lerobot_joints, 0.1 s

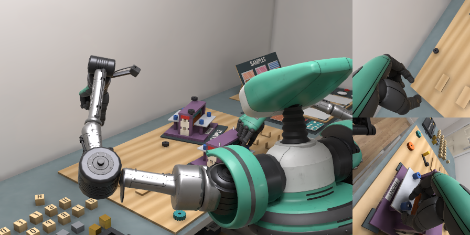R joints 95 63 -65 112 120 -77 -69, 474 -140 905, 22 12 -97, -38 93 3, 16, tips 15 25 124, 15 69 125, 7 43 71, -10 41 63, -22 39 57. L joints 125 70 -75 94 86 -87 19, 571 360 1052, 0 0 -100, -100 9 0, 15, tips 15 -26 124, 15 -68 126, 7 -44 74, -10 -40 66, -22 -39 60. Torso joints 124. Base. Camera -663 769 1566, 82 -45 -37, -47 -88 2
{"right_j1.pos": 95.3, "right_j2.pos": 62.9, "right_j3.pos": -64.8, "right_j4.pos": 111.9, "right_j5.pos": 119.7, "right_j6.pos": -76.7, "right_j7.pos": -68.6, "right_grip.pos": 16, "right_thumb_x.pos": 14.8, "right_thumb_y.pos": 25.5, "right_thumb_z.pos": 124.3, "right_index_x.pos": 14.6, "right_index_y.pos": 68.9, "right_index_z.pos": 125.1, "right_middle_x.pos": 6.7, "right_middle_y.pos": 43.2, "right_middle_z.pos": 71.1, "right_ring_x.pos": -10.1, "right_ring_y.pos": 40.5, "right_ring_z.pos": 63.1, "right_little_x.pos": -21.5, "right_little_y.pos": 39.0, "right_little_z.pos": 57.3, "left_j1.pos": 125.0, "left_j2.pos": 70.4, "left_j3.pos": -74.6, "left_j4.pos": 94.5, "left_j5.pos": 86.4, "left_j6.pos": -86.7, "left_j7.pos": 18.8, "left_grip.pos": 16, "left_thumb_x.pos": 14.9, "left_thumb_y.pos": -25.7, "left_thumb_z.pos": 124.3, "left_index_x.pos": 15.4, "left_index_y.pos": -68.1, "left_index_z.pos": 125.5, "left_middle_x.pos": 6.6, "left_middle_y.pos": -43.5, "left_middle_z.pos": 73.7, "left_ring_x.pos": -10.1, "left_ring_y.pos": -40.2, "left_ring_z.pos": 66.3, "left_little_x.pos": -21.6, "left_little_y.pos": -39.1, "left_little_z.pos": 59.5, "t1.pos": 124.0, "forward.pos": 0.0, "left.pos": 0.0, "turn_left.pos": 0.0}

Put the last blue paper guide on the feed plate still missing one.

{"right_j1.pos": 97.5, "right_j2.pos": 62.2, "right_j3.pos": -63.1, "right_j4.pos": 110.5, "right_j5.pos": 120.8, "right_j6.pos": -79.1, "right_j7.pos": -66.3, "right_grip.pos": 19, "right_thumb_x.pos": 14.8, "right_thumb_y.pos": 23.5, "right_thumb_z.pos": 124.3, "right_index_x.pos": 14.6, "right_index_y.pos": 69.9, "right_index_z.pos": 125.1, "right_middle_x.pos": 6.2, "right_middle_y.pos": 43.2, "right_middle_z.pos": 72.5, "right_ring_x.pos": -9.9, "right_ring_y.pos": 40.6, "right_ring_z.pos": 64.5, "right_little_x.pos": -21.3, "right_little_y.pos": 39.2, "right_little_z.pos": 58.8, "left_j1.pos": 125.0, "left_j2.pos": 70.4, "left_j3.pos": -74.6, "left_j4.pos": 94.5, "left_j5.pos": 86.4, "left_j6.pos": -86.7, "left_j7.pos": 18.8, "left_grip.pos": 16, "left_thumb_x.pos": 14.8, "left_thumb_y.pos": -25.6, "left_thumb_z.pos": 124.3, "left_index_x.pos": 15.4, "left_index_y.pos": -67.8, "left_index_z.pos": 125.5, "left_middle_x.pos": 6.6, "left_middle_y.pos": -43.7, "left_middle_z.pos": 73.3, "left_ring_x.pos": -10.2, "left_ring_y.pos": -39.9, "left_ring_z.pos": 66.0, "left_little_x.pos": -21.0, "left_little_y.pos": -39.2, "left_little_z.pos": 58.8, "t1.pos": 124.1, "forward.pos": 0.0, "left.pos": 0.1, "turn_left.pos": 0.0}
